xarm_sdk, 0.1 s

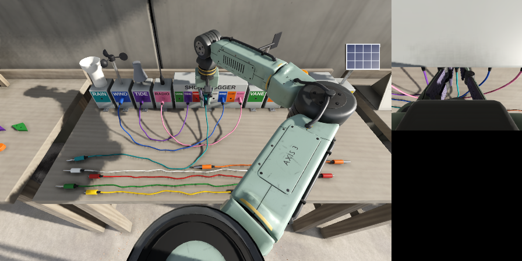R 804 -42 72, 8 -1 -100, 0 -100 1, 13. Base. Head 0 50. Camera 232 0 563, 64 0 -77, 0 -100 0
arm.set_servo_cartesian([803.5, -42.2, 72.1, 179.6, -4.8, 0.2])
arm.set_gripper_position(95)
base.move(0.0, 0.0, 0.0)
head.move(-0.1, 50.4)

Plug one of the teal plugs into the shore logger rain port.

arm.set_servo_cartesian([812.2, -42.2, 72.2, 179.6, -6.7, 0.2])
arm.set_gripper_position(4)
base.move(0.1, 0.0, 0.0)
